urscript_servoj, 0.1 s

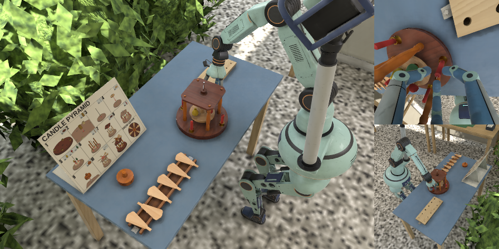R joints 6 22 110 27 45 116, 422 30 101, -4 30 -95, -79 -59 -15, 27, tips 0 -21 146, 18 11 146, -18 11 146. Torso joints 195. Base. Camera -79 1065 1186, 34 -55 -76, -84 -54 1
servoj([0.1011, 0.3863, 1.9262, 0.4633, 0.7771, 2.0234])
rq_move(207)
set_thumb([0.000, -0.021, 0.146])
set_index([0.018, 0.011, 0.146])
set_middle([-0.018, 0.011, 0.146])
set_torso([0.195])
set_base([0.000, 0.000, 0.0000])

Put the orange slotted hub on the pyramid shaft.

servoj([0.1168, 0.3137, 1.9160, 0.4290, 0.8580, 2.0581])
